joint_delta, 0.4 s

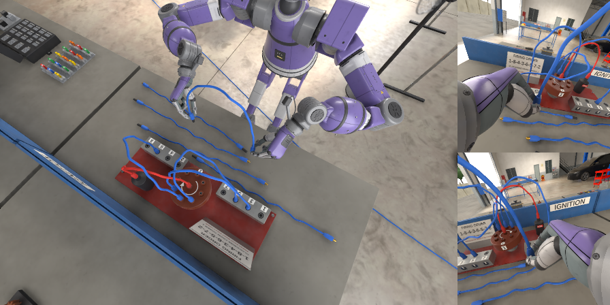R joints 81 63 -54 129 43 -62 103, 529 -143 193, 29 62 -73, 92 -40 2, 3, tips 17 35 124, 16 60 125, 7 45 63, -10 43 55. L joints 75 61 -46 127 48 -61 97, 530 135 197, 24 -66 -71, -94 -35 0, 3, tips 16 -34 124, 16 -59 125, 6 -45 63, -11 -44 55. Torso joints 436. Base. Camera 822 220 871, -32 -21 -92, -53 85 -1

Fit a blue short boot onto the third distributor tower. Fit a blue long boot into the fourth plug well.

R478351429500175172681497t503522491i504476490m500499500r500499500 L529368456487334344606497t501476490i505525489m500500500r500500500 B500500500
